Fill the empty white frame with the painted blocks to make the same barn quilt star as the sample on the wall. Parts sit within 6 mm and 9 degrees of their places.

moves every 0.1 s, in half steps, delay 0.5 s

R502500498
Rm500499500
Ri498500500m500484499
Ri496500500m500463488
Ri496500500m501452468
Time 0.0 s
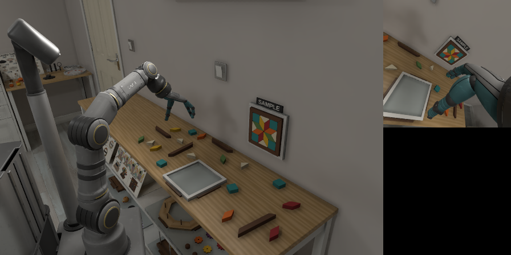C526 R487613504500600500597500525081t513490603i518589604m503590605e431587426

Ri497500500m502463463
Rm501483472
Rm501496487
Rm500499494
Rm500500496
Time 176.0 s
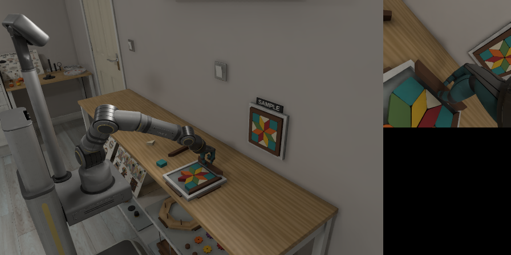C526 R515679521504600502581496559007t513525604i513553605m505538553e425603482

R500514500
R498512498
R494508496
R490506494
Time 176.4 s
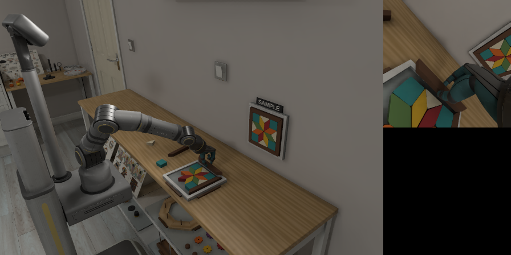C526 R515680521502600502582497558007t514525604i513553605m505538553e425603482

hold
R494504498
hold
R500502500
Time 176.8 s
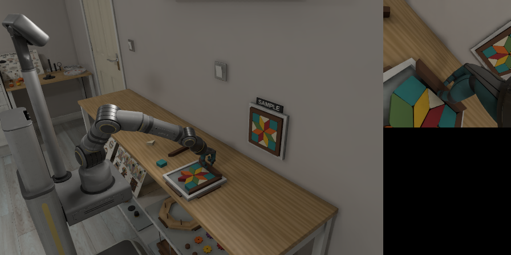C526 R515682521501600501582499557007t514525604i513553605m505538553e426603483

hold
hold
Rt500504499i500496499
R502502500t499500500i500499500
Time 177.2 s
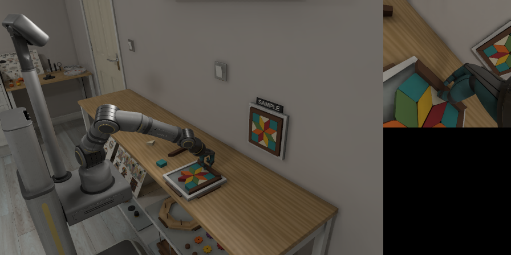C526 R513683520501600501582499557007t513525604i513553605m505538553e425603482

Rt500499500i500501500
R500500500t500498500i500502500
R500490500t500497500i500502500
R500482500t500496500i500502500
R500474500t500494500i500506500m500499503
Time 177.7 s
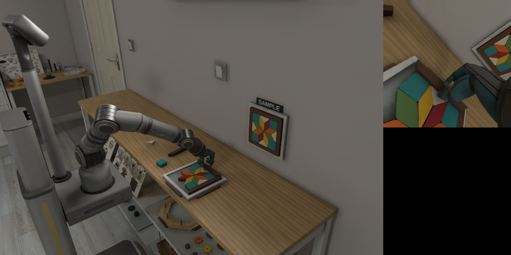C526 R513683520501600501582499557008t513525604i513553605m505538553e426603482

R500474500m500499506
R500480500m500498506
R502488500t500498500m500500505
R502494500m500500504
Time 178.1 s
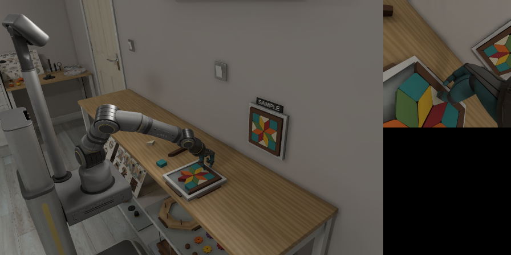C526 R513683520501600501582499557011t513523604i513556606m505538553e425603482

hold
hold
hold
R494492512502500500500t499494500i499505500
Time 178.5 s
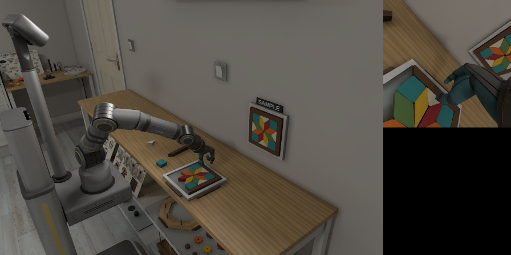C526 R513679520501600501582499557018t513518604i513561606m505536559e424602483

R487488528504500502500t499493500i499506500
R477488553508498504500i500505500
R468494575510498508500t500497500
R460498599514496508500
R453498613514496510500
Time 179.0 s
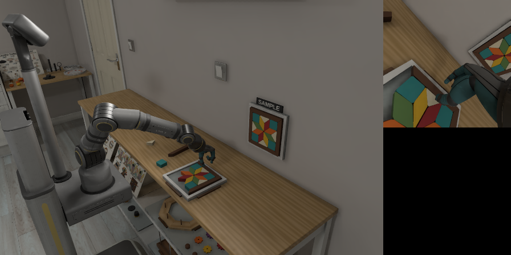C526 R514678520501600501582499557019t513517604i513562606m505536562e424602483

R449500623516496510500
R447500625516496510500
R445500625518496510500
R447500625518496510500
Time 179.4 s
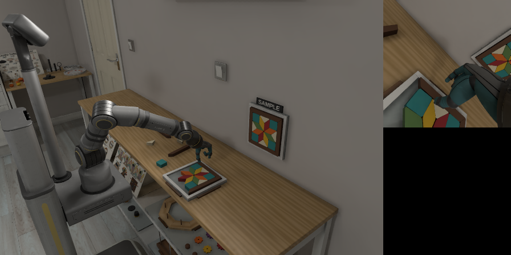C526 R509677529498600505582499558028t512511604i513567606m505536562e423600485

R447500625518496512500
R447500625518496512500
R447500625518496512500
R447500625518496510500
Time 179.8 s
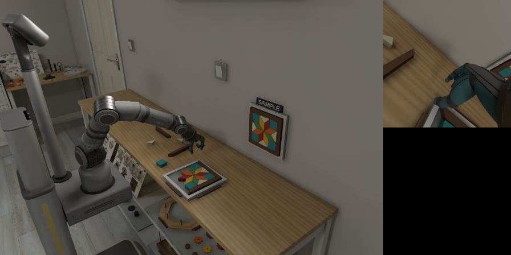C526 R501677550492599514580498559029t513511604i513567606m505536562e423598490

R451500617516496510500
R455502605514496508500
R466510581512496508500
R475518557
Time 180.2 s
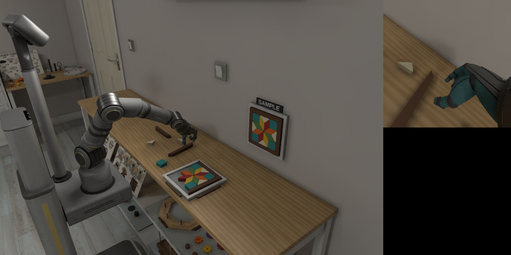C526 R491677571485596523579498561029t513511604i513567606m505536562e425598496

R487522532
R494520514
R498514504502500500500
hold
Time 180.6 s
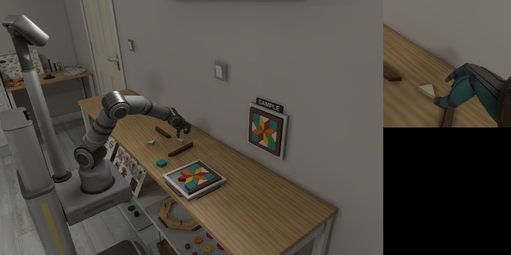C526 R483677590479593531578497563029t513511604i513567606m505536562e428599504

hold
hold
hold
hold
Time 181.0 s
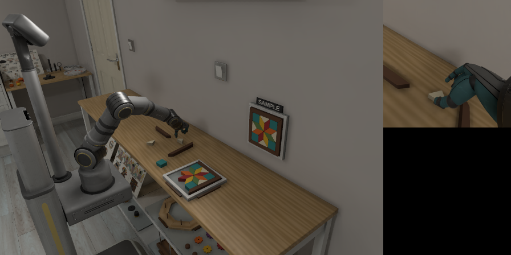C526 R480680596477592533578497563029t513511604i513567606m505536562e431601507

R502500500
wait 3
R500512498t500504500i500497500
R502526498t500506500i500495500
R502536498500498502500i500495500
R502536500t500505500i500494500
R500526500t500504500i500494500
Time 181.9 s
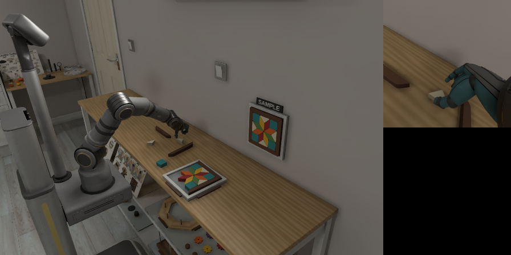C526 R480681596477591533578497563029t513511604i513567606m505536562e431601507

R500516500t500504500i500494500
Rt500504500i500494500
Rt500504500i500494500
Rt500504500i500493500
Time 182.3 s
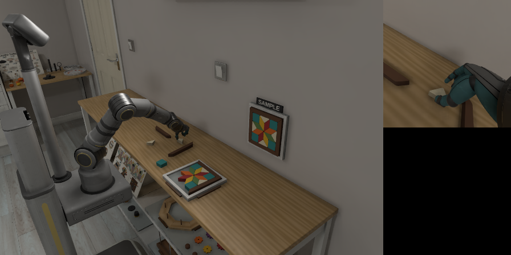C526 R480684596477591533577497563022t513515604i513563606m505536562e433603507

R500500500t500502500i500496499
Rt500505499i501493498m500500498
Rt500506498m500500497
Rt500509498i501491498
